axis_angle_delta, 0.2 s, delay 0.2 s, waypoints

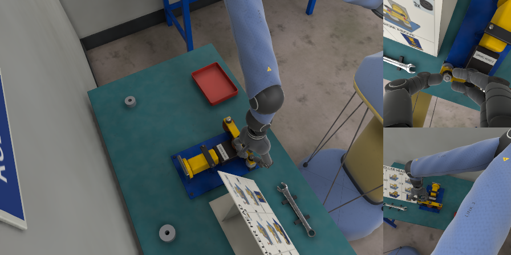R 615 -64 120, 0 0 -100, 39 -92 0, 18, tips 0 -21 159, 15 20 160, -15 19 160. Base. Camera 909 352 1182, -11 -50 -86, -93 35 -8

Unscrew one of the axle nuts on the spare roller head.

position: 0.2 -0.1 -0.1; rotation: 0.00 0.00 -1.00 43.7; gripper: 1.8; thumb: 0.0 0.0 0.0; index: 0.0 0.0 0.0; middle: 0.0 0.0 0.0
base: 0.0 0.0 0.0
